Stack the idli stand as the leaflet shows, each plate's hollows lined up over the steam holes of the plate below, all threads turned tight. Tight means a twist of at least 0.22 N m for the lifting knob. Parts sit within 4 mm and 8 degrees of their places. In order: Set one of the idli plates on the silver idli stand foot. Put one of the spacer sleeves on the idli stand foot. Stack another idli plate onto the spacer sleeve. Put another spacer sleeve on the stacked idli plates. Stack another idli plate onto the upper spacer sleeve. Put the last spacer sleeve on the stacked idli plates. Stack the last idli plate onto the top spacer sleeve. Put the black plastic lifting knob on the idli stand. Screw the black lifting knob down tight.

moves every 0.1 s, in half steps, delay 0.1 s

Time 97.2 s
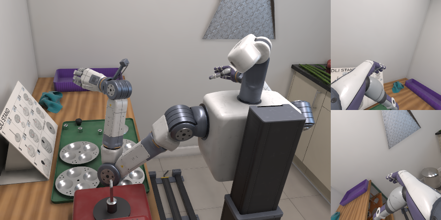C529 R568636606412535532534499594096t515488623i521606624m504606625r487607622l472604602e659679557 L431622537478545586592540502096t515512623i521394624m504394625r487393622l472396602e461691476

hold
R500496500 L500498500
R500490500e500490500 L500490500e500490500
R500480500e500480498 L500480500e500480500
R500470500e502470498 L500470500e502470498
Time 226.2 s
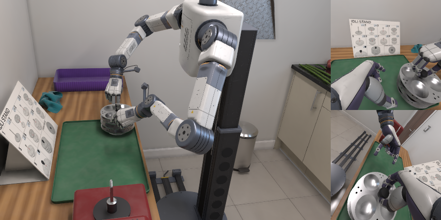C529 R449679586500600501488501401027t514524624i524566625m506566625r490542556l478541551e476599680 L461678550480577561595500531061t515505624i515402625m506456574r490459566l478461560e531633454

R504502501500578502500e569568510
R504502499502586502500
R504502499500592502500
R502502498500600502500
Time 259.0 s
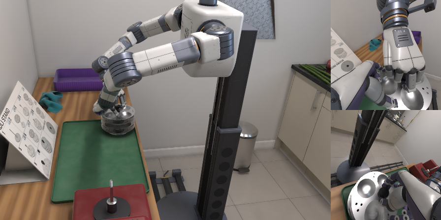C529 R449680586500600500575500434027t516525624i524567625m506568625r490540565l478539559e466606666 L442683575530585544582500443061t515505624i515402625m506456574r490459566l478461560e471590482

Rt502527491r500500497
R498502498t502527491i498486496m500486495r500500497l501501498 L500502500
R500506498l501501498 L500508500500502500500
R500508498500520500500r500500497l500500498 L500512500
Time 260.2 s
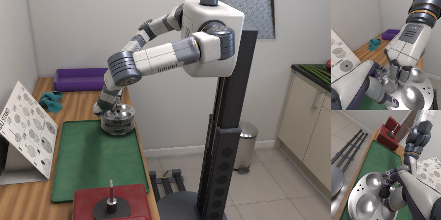C529 R450680586500600500482500402025t510526624i524565625m507567625r490541557l478541552e481605681 L441684575530585544582500443062t518506625i517402626m506456574r490459566l478461560e471590484

R496508501500592500500 Lt496498500
R496508501500596500500t511528491r500502499 Lt497494501i498505501r500500499l501500499
R496508501500600502500 Lt498491501i499508501m500500497r500500497l501500497
R495506503500602502500t512525492i498490497m499487495 Lt498493501i499506501
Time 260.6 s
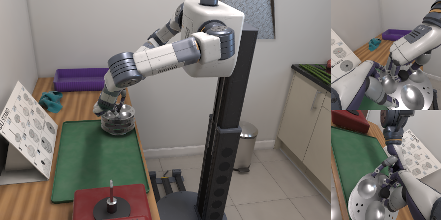C529 R450680586500600500427500432025t510526624i524565625m507567625r490542556l478542551e494618681 L442684575530585544582500443062t518506624i517402626m506456574r490459566l479461559e471590483

R495504503500588500500t505512498i499495499m499494498r500499500 Lt497493501m500500497r500500497
R497500504502562500500t499500500i500501500m500501500 Lt497494501i498504501m500500497r500500497l500499498
R497500504502536500500t499497500i500502500m500503500 Lt497495501i498503501
Rt500495500i500504500m500504500 Lt496496501m500500499
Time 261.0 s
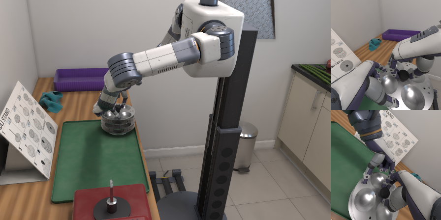C529 R450680586499600500402499479027t509525624i525566625m507569626r490542556l478542551e503633671 L441684575530585544582501443062t519507624i518402626m506456570r490459562l479460556e471591483

R497500504t503493500i499507500m500506500r500499503l500499501 Lm500500501r500500501l500500501
R498500502500502500500t504495500i499507500m500504500r500499504l501498505 Lt496494501i498504500r500500501
Rt505498501i499505500r500499508l500498504 Lt497490501i498507500m500500499r500499499l501500500
Ri499501500l501498504 Lt497488502i498509501m500500497r500500497l500499498
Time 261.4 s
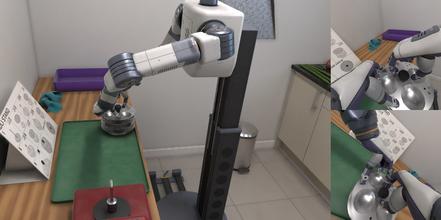C529 R450680586499600500401499483041t512519624i524574625m507574625r490541560l478540555e504635669 L441684575530585544582501443062t519507624i518403626m506456570r490459562l479460556e471591483

R498502500500488500500m499500500l500499504 Lt497489501i498508501l501499498
R498502500500472500500t501501500r500500502l501499504 Lt496492501i498506501m500500497r500500497l500500498
R496502499500446498500r500500502l500500503 Lt496494501i498504501r500499498l500500499
R498502500500420498500 Lt495496501i497503501m500499500r500499500
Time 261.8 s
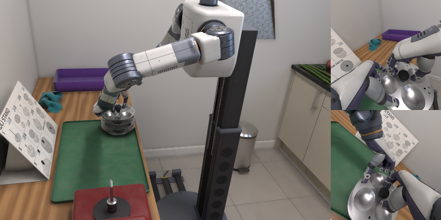C529 R450680586499600500405499469039t514520625i523574625m506574625r490540565l479539558e503633671 L441684575530585544582501443060t520505624i517403626m506456566r490459559l479460554e471591483

R496500501500404500500 Li498502500m500500502r500500502l500500501
R498500502500400500500 Lm500500503r500500503l501501502
R496500501498406498500 Lt496494500i498505500
R496500501498414498500 Lt496493501i498506501m500500499r500500499l501500500
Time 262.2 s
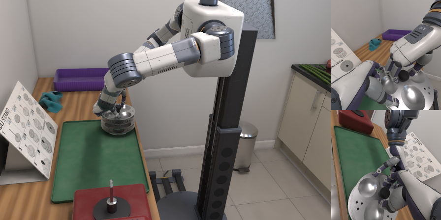C529 R450680586499600501444501417039t514520624i523574625m506574625r490540566l478539559e494618681 L441684575530585544582501443060t520505625i517403626m506456568r490459561l479460555e471591483

R494498501498418500500 Lt496495501i498504501l500499499
R496500501498420500500e446464484 Lt496496501i498503501m500500499r500500499
R496500501498420498500 Li498502500m500500501
R496500499500414498500 Lt495495500i498504500r500500501l500501501
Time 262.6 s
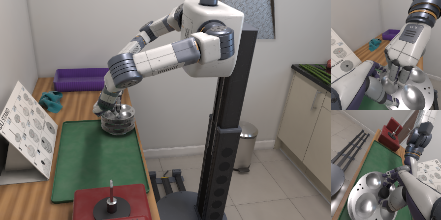C529 R449680586499600501506501400039t514520624i523574625m506574625r490540566l478539559e480606679 L441684575530585544582501443060t520505625i517403626m506456567r490459560l479459554e471591483

R498500498500404498500 Lt495492501i498507501m499500500r500499500
R498500498500400498500 Li498506501m500500498r500499499l500500499
R498502500500400500500t501503500i500498500m500497500 Lt496494501i498505501
R498502500500406500500t501505500i500496500m500495500 Lt496495500i498503500m500500499
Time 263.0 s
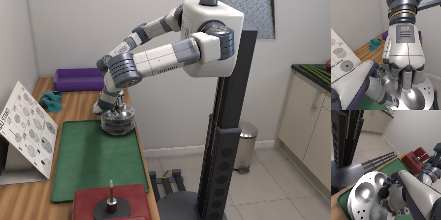C529 R450680586499600500562500421039t514520624i523574625m506574625r490540566l478539559e472608671 L441684575530585544582501443060t520505625i517403626m506456567r490458560l478460554e471591483

R498502500500414498500i500496500m500495500 Lm500500501l501500500
R498500500502442498500t500505500i500496500m500495500 Lr500501501l501500501
R496500499502474500500t499500500i500496500m500495500 Lt495496501i498502501m500500502
R498502500i500496500m500495500 Lt495497501i498502500m500500502r500501502l500500502
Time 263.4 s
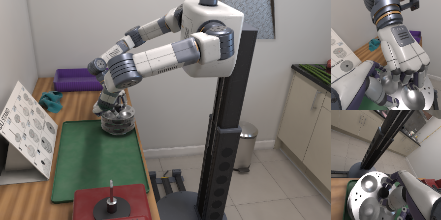C529 R450680586500600500592500461030t516524625i523569625m506568625r490540566l478539559e464610659 L441684575530585544582501443060t520505624i517403626m506456567r490459560l479460554e471591483

R498502500500498500500t499502499i501500500m500499499 Li498501500m500500502r500500502
Rt500515497i500496499m500495498r500500499l501500499 Lm500500502r500500502l500501502
Rt502526493i499491498m500491496r500500497l501500497 Li498502500
Rt503531490i498487496m500487495 Li498501500
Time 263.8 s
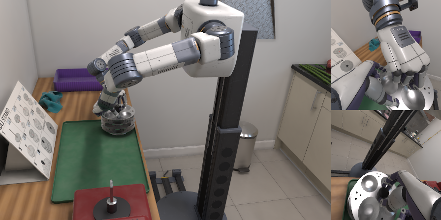C529 R449680586499600500593501463028t516524624i524567625m506567625r490540565l479539559e464610658 L441684575530585544582501443060t520505625i517403626m506456570r490459562l479460556e471591483

Rt502529490r500500497 Lt495498500m500500501r500500501
R500502500t502529490i498486496m499486495r500500497l501501497 Ll500500501
R500508500500502500500 Li498500500m500500502
R498510500500510500500r500500497 Lr500500501
R498510502500528500500r500500497l500500498e511498520 Lt495499500
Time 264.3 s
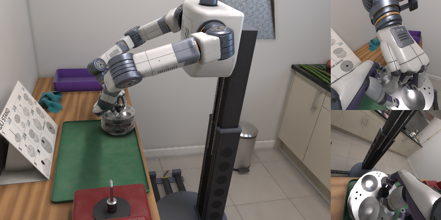C529 R449680586499600500592501460026t516526624i524567625m505565625r490540561l479540554e464610659 L441684575530585544582501443060t520505624i517403626m506456572r491459563l478461557e471591483

R498510502500540500500 Ll501500501
R498510500500534500500 Lr500501501
R498510500498526500500t506529490r500501498l500501498
R496510497498530500500 Lm500500501
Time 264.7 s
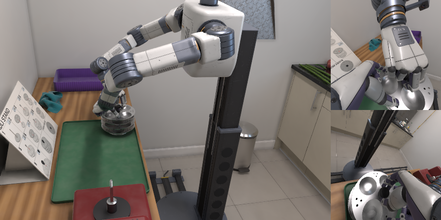C529 R450680586499600500582501442025t512526624i525566625m505566625r490540558l479540553e466610663 L441684575530585544582501443060t519505624i517403626m506456572r491460564l479461558e471591483

R496508497500532500500t509529490
R496508497500522500500
Rt511529490r499501499l500501500
hold
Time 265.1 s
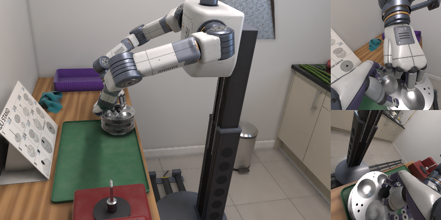C529 R450680586499600500571501430025t511526624i525565625m505566625r490541557l479541551e469610667 L441684575530585544582501443060t519505624i517403626m506456573r491460565l479461558e471591483

hold
R496508497500516500500t512529490r500502499
R496508499500530500500
R496508499500536500500t513530489
R498508500500534500500i496487495
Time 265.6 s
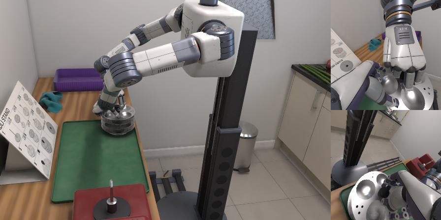C529 R449680586499600500562501421025t512526624i525566625m505566625r490543556l478542551e472609670 L441684575530585544582500443060t519505624i517403626m506456573r491460565l479461558e471590483

R498508500500522498500
hold
R496508497498504500500
Rt512529490
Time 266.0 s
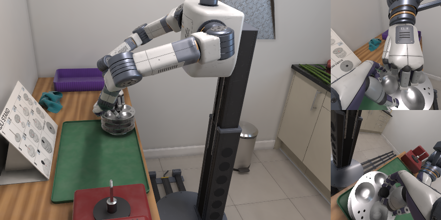C529 R449680586500600500552501415025t513526624i524566625m505566625r490543556l478542551e473609671 L441684575530585544582500443060t519505624i517403626m506456573r491460565l479461558e471590483

R498508500
R498508500500504500500
R498508500500514498500
R498508500500524498500
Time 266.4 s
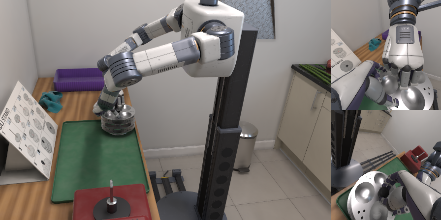C529 R449680586499600500551500414025t514526624i524567625m505565625r490543556l478542551e474609672 L441684575530585544582500443060t519505624i517403626m506456573r491460565l479461558e471590483

R498508500500528500500
R498508500500530500500e512492516
R498508500500530500500t512529489i497485496
R496508499500528500500 L502520498
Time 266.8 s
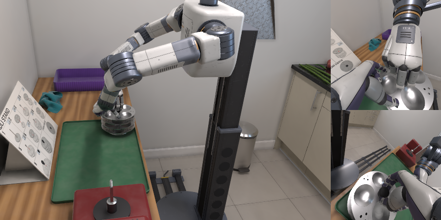C529 R449680586499600500536501407025t514526624i524566625m505565625r490543556l478542551e476608675 L441684575530585544582500443060t519505624i517403626m506456573r491460565l479461558e471590483

R498508500498520498500
hold
hold
R496508499500518500500
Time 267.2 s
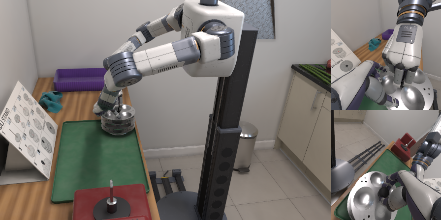C529 R449680586500600500525500403025t515526624i524566625m505565625r490543556l478542551e477607677 L442684575530585544582500443061t519505624i518402626m506456573r491460565l479461558e471590483

R498508500500532500500
R498510502500540500500
R496510501500538500500
R496508499500526500500t514530489i497485495
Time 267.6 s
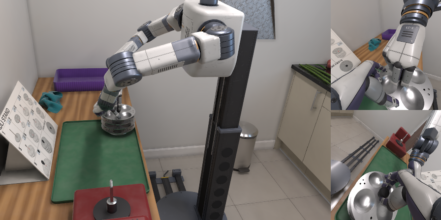C529 R450680586499600500508500400025t514526624i524566625m505565625r490543556l478542551e480607679 L442684575530585544582500443062t519505624i518402626m506456573r491460565l479461558e471590483

hold
hold
hold
R496508501500516500500
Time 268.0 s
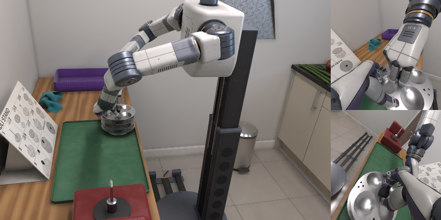C529 R450680586499600500498500400025t514526624i524566625m505565625r490543556l478542551e481607680 L442684575530585544582500443062t519506624i518402626m506456573r491460565l479461558e471590484

R496508501500528500500
R496508501500532500500
R496508501500530500500
R494508501500522498500t515530488
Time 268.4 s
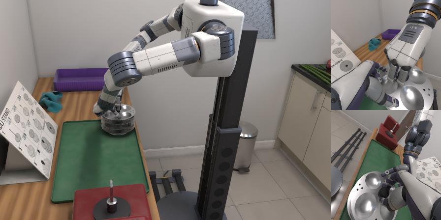C529 R450680586499600500483500401025t514526624i524566625m505565625r490543556l478542551e484607681 L442684575530585544582500443062t519506624i518401626m506456573r491460565l479461558e471590484

hold
hold
hold
R496508501500514500500
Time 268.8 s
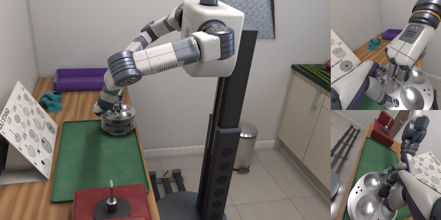C529 R450680586500600500477500403025t514526624i524566625m505565625r490543556l478542551e484608681 L442684575530585544582500443062t519506624i518401626m506456573r491460565l479461558e471590484

R496508501500522500500
R496508501500528500500
R494508501500526500500
R494508501500518500500
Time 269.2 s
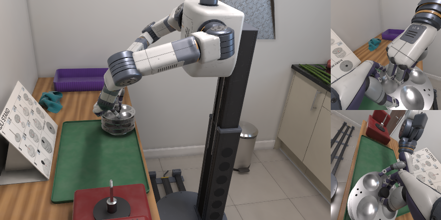C529 R450680586500600500467500406025t513526624i524566625m505566625r490543556l478542551e486609682 L442684575530585544582500443062t519506624i518401626m506456573r491460565l479461558e471590484

hold
L502518498500498500500
R493508503500506500500
hold
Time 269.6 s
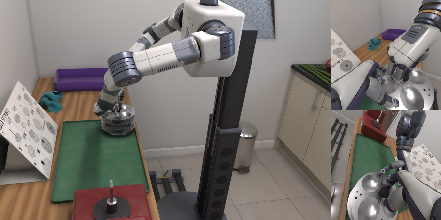C529 R450680586499600500462500408025t512526624i524565625m505566625r490543556l478542551e487610682 L442684575530585544582500443062t519505624i518401626m506456573r491460565l479461558e471590483

hold
R491508503502514500500 L500520500498502500500
R491508503500522500500t517530489m500486494 L498518500498504500500
R493508503500520500500
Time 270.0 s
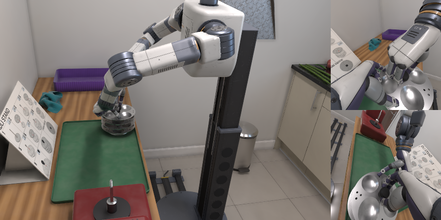C529 R450680586499600500459500409025t512526624i524565625m505566625r490543556l478542551e488610682 L442684575531585544582500443062t519505624i517401626m506456573r491460565l479461558e470590484

hold
hold
R491508505
R491508505500506498500 L502520500500500500500t496497500
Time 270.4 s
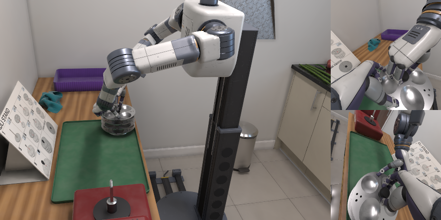C529 R450680585499600500453499411025t511526624i524565625m506567625r490543556l478542551e489612682 L441684575531585543581500441062t519506624i517402626m506456573r491460565l479461558e470588486

R491508505500514498500 L500520500500502500500
R491508505502520500500 L500520502498504500500
R493508505502516500500 L500518502498504500500
hold
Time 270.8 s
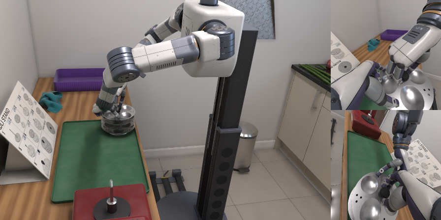C529 R450680585499600500449500414025t510526624i524565625m506567625r490543556l478542551e490613682 L441684575532585543580501440062t519506624i517401626m506456573r491460565l479461558e469587487

Rm499484493 Lt496498501
hold
R491508507500504500500
R491508507500490500500 Lt496497500
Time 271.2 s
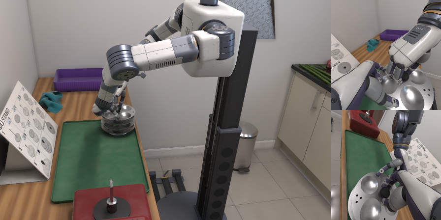C529 R450680585499600500448500415024t510526624i524565625m506567625r490543556l478542551e490613682 L441684575532585543579501439062t519506624i517402626m506456573r491460565l479461558e469586488

R491508507502476498500t513523493i497490497m500488495 Lt496494501i498505501m500500499r499500499l500500499
R491502505502472498500t505508499i499496499m500496499 Lt496493501i498506501m500500497r499499498l500500498
R493498505500474500500t498499500i500501500m500501500 Lr500500497
R493498505500484500500t497497500i500502500m500504500 Lt496493501i498505501m500500497r500499497l500500498
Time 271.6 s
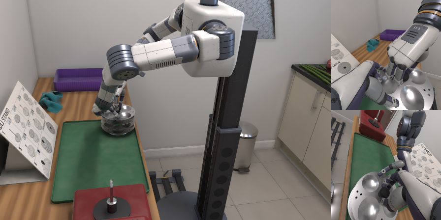C529 R450680585500600500461500408025t513526624i524566625m505566625r490543556l478542551e487610682 L441684575532585543579501439062t519506624i517402626m506456572r490460564l479461558e469586488

Rt497496499i500504500m500505500 Lm500500497l500499498
R495500503500500500500t500490500i499510500m501511500r500498503l501498502
Rt503493500i499511500m501507500r500496505l500499503 Lt496492501i498506501m500500498r500499498
Ri499508500r500499505l501498506 Lt496491501i498508501m500500498l500500498
